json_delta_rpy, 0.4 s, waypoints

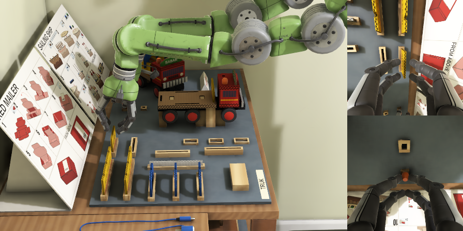R 719 -122 42, 34 0 -94, 0 100 0, 11, tips 19 -12 147, 18 14 147, -18 6 144, -18 -6 144. L 710 128 88, 24 1 -97, 97 -1 24, 18, tips 18 17 147, 18 -17 147, -18 -17 147, -18 17 147. Base. Camera 513 1531 833, 2 -89 -46, -100 -1 -3

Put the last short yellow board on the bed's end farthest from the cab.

{"right": {"position": {"x": -15.7, "y": 3.4, "z": 39.3}, "grip": 0.00, "thumb": {"thumb_x": 0.0, "thumb_y": 10.9, "thumb_z": -4.3}, "index": {"index_x": 0.0, "index_y": -16.9, "index_z": -7.0}, "middle": {"middle_x": 0.0, "middle_y": -6.7, "middle_z": -3.0}, "ring": {"ring_x": 0.0, "ring_y": 6.6, "ring_z": -3.0}}, "left": {"position": {"x": -0.1, "y": 0.2, "z": -0.1}, "thumb": {"thumb_x": 0.0, "thumb_y": -0.8, "thumb_z": -0.1}, "index": {"index_x": 0.0, "index_y": -0.3, "index_z": 0.0}, "middle": {"middle_x": 0.0, "middle_y": -0.3, "middle_z": 0.0}, "ring": {"ring_x": 0.0, "ring_y": -0.1, "ring_z": -0.1}}, "base": {"forward": -0.1, "left": 0.0, "turn_left": 0.0}}
